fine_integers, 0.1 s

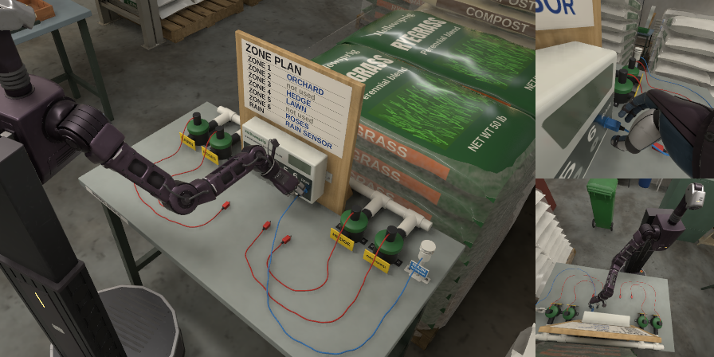R 468 -567 142, 51 -9 -86, -27 -96 -5, 30, tips 12 19 105, 21 61 105, 5 62 105, -8 33 51, -18 34 46. Base. Camera -535 -975 1232, 64 32 -70, 45 -89 0
46849,-56722,14183,29767,-4325,8322,3048,1186,1867,10455,2050,6135,10536,479,6215,10498,-841,3348,5073,-1835,3368,4611,0,0,0

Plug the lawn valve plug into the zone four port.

44906,-52121,14525,29973,-3790,8424,2948,1162,1828,10425,1956,6021,10535,477,6037,10493,-838,3354,5251,-1735,3221,4901,-13,-3,0
